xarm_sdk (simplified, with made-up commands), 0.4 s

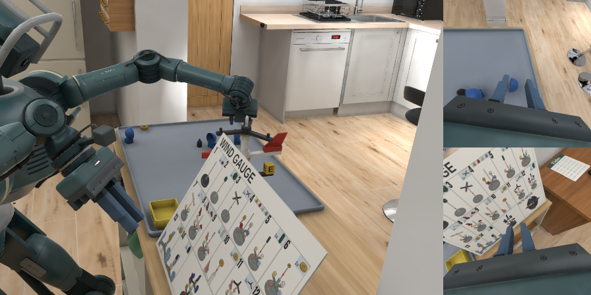R 403 -341 1046, 66 -12 -74, -17 -98 0, 16. L 597 452 923, 1 67 -74, 100 -1 0, 35. Base. Camera 541 -933 1450, 0 91 -41, 100 2 4
right.set_servo_cartesian([403.3, -340.7, 1045.6, 179.9, -42.1, -10.0])
right.set_gripper_position(124)
left.set_servo_cartesian([597.2, 452.4, 922.7, 179.8, -42.2, 89.6])
left.set_gripper_position(268)
base.move(0.0, 0.0, 0.0)

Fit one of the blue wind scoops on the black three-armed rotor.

right.set_servo_cartesian([403.2, -340.9, 1045.6, 180.0, -42.1, -10.0])
left.set_servo_cartesian([597.3, 465.9, 916.1, 179.9, -42.2, 93.7])
